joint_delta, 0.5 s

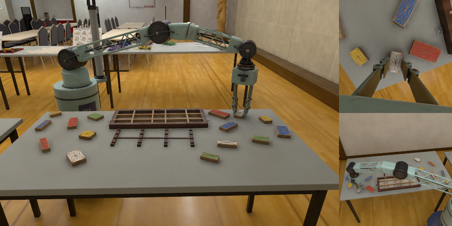R joints -26 70 34 0 76 102, 1011 479 34, 0 -1 -100, -97 -25 0, 43. Torso joints 12. Base. Camera 1622 -699 585, -65 65 -41, 71 71 0

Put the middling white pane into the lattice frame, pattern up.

R500495500501505500490 B500500500
